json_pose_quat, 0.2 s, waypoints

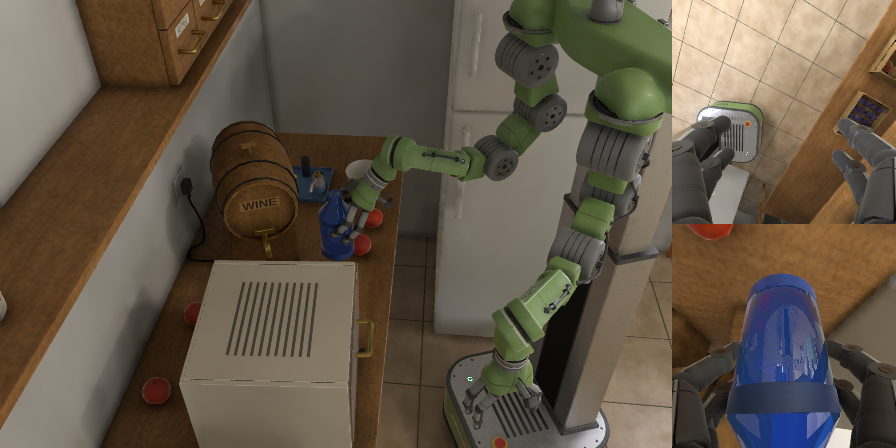R 581 -128 187, 65 0 -76, 0 100 0, 77, tips 19 -47 146, 18 45 146, -18 43 146, -18 -45 146. L 372 448 131, 0 0 -100, 100 9 0, 106, tips 18 61 147, 18 -61 147, -18 -61 147, -18 60 146. Base. Camera 818 1141 1286, -14 -75 -65, -98 22 -4
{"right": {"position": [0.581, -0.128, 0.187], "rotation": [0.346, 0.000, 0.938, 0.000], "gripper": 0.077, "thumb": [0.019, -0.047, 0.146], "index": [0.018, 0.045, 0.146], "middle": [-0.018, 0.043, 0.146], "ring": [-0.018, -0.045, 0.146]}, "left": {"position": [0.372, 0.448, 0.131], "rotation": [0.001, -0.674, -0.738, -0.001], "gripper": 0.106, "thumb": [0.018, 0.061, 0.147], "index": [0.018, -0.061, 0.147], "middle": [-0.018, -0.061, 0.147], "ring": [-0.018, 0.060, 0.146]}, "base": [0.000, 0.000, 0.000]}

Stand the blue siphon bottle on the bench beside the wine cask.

{"right": {"position": [0.602, -0.086, 0.169], "rotation": [0.343, -0.076, 0.936, 0.028], "gripper": 0.062, "thumb": [0.018, -0.020, 0.142], "index": [0.020, 0.003, 0.136], "middle": [-0.016, 0.003, 0.135], "ring": [-0.017, -0.002, 0.135]}, "left": {"rotation": [0.000, -0.674, -0.738, -0.001], "index": [0.018, -0.061, 0.146], "middle": [-0.018, -0.061, 0.146], "ring": [-0.018, 0.061, 0.146]}}
